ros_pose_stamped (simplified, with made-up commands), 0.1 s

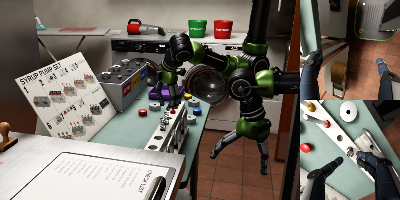R 395 -37 906, 0 0 -100, -79 62 0, 31, tips 0 -25 145, 12 24 146, -12 23 147. L 130 219 846, 25 0 -97, -97 3 -25, 126, tips 0 75 145, 12 -74 147, -12 -74 147. Base. Camera 181 1076 1340, 23 -91 -34, -97 -24 -1
right_pose: {position: {x: 0.3947, y: -0.0374, z: 0.9065}, orientation: {x: -0.437, y: 0.900, z: 0.000, w: 0.001}}
right_gripper: {position: 0.0312}
right_thumb: {thumb_x: 0.0000, thumb_y: -0.0248, thumb_z: 0.1453}
right_index: {index_x: 0.0115, index_y: 0.0237, index_z: 0.1462}
right_middle: {middle_x: -0.0115, middle_y: 0.0233, middle_z: 0.1467}
left_pose: {position: {x: 0.1297, y: 0.2188, z: 0.8458}, orientation: {x: -0.692, y: 0.711, z: -0.089, w: 0.091}}
left_gripper: {position: 0.1261}
left_thumb: {thumb_x: 0.0000, thumb_y: 0.0752, thumb_z: 0.1454}
left_index: {index_x: 0.0115, index_y: -0.0740, index_z: 0.1466}
left_middle: {middle_x: -0.0115, middle_y: -0.0740, middle_z: 0.1466}
base: {forward: 0.0000, left: 0.0000, turn_left: 0.000}

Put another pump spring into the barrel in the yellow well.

right_pose: {position: {x: 0.3967, y: -0.0385, z: 0.8841}, orientation: {x: -0.441, y: 0.898, z: 0.000, w: 0.001}}
right_gripper: {position: 0.0313}
right_thumb: {thumb_x: 0.0000, thumb_y: -0.0242, thumb_z: 0.1452}
right_index: {index_x: 0.0115, index_y: 0.0238, index_z: 0.1461}
right_middle: {middle_x: -0.0115, middle_y: 0.0232, middle_z: 0.1459}
left_pose: {position: {x: 0.1296, y: 0.2189, z: 0.8458}, orientation: {x: -0.692, y: 0.711, z: -0.089, w: 0.091}}
left_index: {index_x: 0.0115, index_y: -0.0741, index_z: 0.1465}
left_middle: {middle_x: -0.0115, middle_y: -0.0741, middle_z: 0.1465}
base: {forward: 0.0000, left: 0.0001, turn_left: 0.000}
